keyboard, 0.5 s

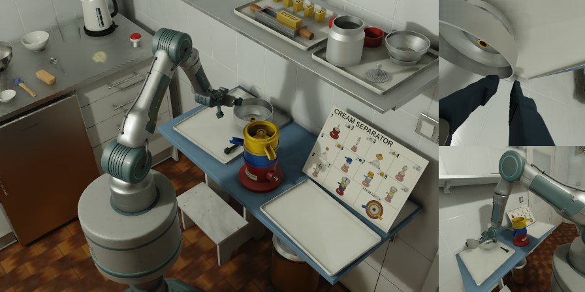R 4 1319 1778, 42 59 69, -86 1 51, 25. Base. Camera 1449, -3 67 74, 100 4 0

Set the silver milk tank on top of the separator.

> d5 f21 w10
